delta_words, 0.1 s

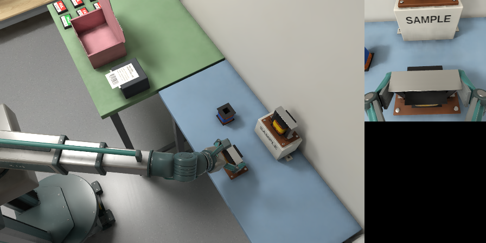R 135 998 406, 73 56 40, 48 0 -88, 85. Camera 1060, -4 88 47, 100 4 0

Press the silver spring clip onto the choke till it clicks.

R up 3 tipaway 0 close 10
